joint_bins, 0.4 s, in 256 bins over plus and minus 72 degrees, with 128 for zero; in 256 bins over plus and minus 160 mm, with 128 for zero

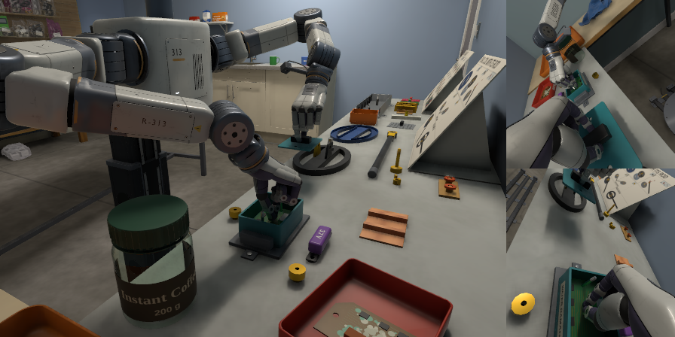R joints 86 65 -103 116 90 -40 -16, 472 -196 38, 2 -1 -100, 47 88 0, 0, tips 13 41 124, 17 49 125, 7 45 63, -10 43 56, -22 42 51. L joints 113 45 -119 118 -59 39 143, 425 80 125, 0 0 -100, 0 100 0, 10, tips 17 -29 124, 16 -63 125, 7 -45 62, -11 -43 56, -22 -41 51. Torso joints 733. Camera 708 -724 354, -44 82 -35, 88 47 -1

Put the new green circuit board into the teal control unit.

134 132 132 136 126 121 135 0 126 107 134 124 152 136 128 127 134 128 126 133 127 128 131 130 129 127 131 126 127 130 0 127 128 128 128 128 128 128 128 128 128 128 128 128 128 128 128
